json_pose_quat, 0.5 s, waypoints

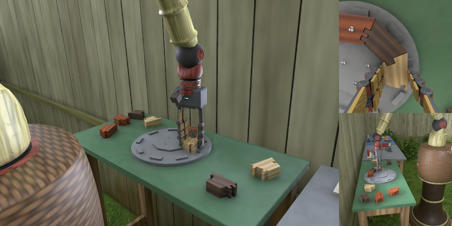R 592 30 45, 0 0 -100, 18 -98 0, 46. Base. Camera -9 -478 416, 67 67 -33, 70 -72 -5
{"arm": {"position": [0.592, 0.030, 0.045], "rotation": [0.000, 0.996, 0.089, -0.002], "gripper": 0.046}, "base": [0.000, 0.000, 0.000]}

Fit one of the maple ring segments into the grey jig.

{"arm": {"position": [0.592, 0.030, 0.044], "rotation": [0.001, 0.996, 0.089, 0.001], "gripper": 0.060}}
